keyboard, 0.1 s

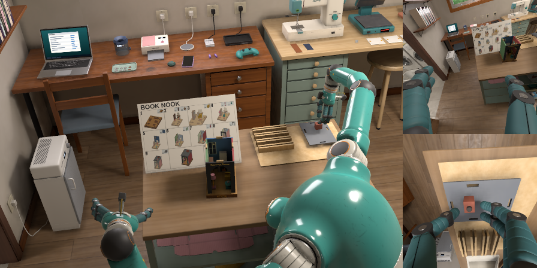R 465 1211 1718, -19 98 -3, 11 -1 -99, 37, tips 0 -28 146, 12 27 147, -12 27 146. L -277 881 875, -16 43 89, 96 26 4, 126, tips 0 75 145, 12 -74 147, -12 -74 147. Base. Camera 2152, -4 59 80, 100 7 0

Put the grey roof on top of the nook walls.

R> a2 f7
